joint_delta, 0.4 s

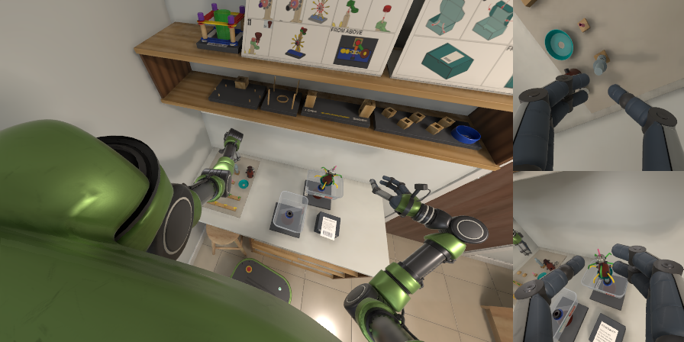R joints 26 13 103 87 -109 42, 602 -222 497, 72 61 -34, 61 -79 -12, 32, tips 0 -25 145, 12 24 147, -12 24 147. L joints 23 32 47 -28 -56 -126, 624 485 185, -3 -8 -100, 40 91 -9, 22, tips 0 20 146, 12 -19 146, -12 -20 147. Torso joints 827. Base. Camera 97 34 1060, 48 26 -83, 48 -88 0

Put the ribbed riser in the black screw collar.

R500500495498500494501t500500500i500500500m500500500 L499503489497507505501t500501500i500500500m500500500 T485 B500500500
